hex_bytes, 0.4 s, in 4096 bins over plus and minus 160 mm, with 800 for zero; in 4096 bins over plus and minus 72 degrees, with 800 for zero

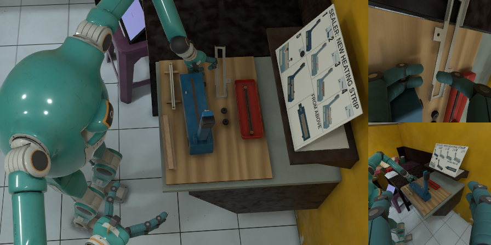R -88 1268 413, 54 30 79, 82 3 -57, 126, tips 0 -75 146, 12 74 147, -12 74 147. L 134 1768 1137, 49 87 7, 86 -49 10, 19, tips 0 19 129, 12 -17 131, -12 -18 130. Base. Camera 1816, 2 89 45, 100 -2 0

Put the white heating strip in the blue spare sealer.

80080080080080080000080080080080080080080080080075381580D800800800D94800800800800800800800800800800800800
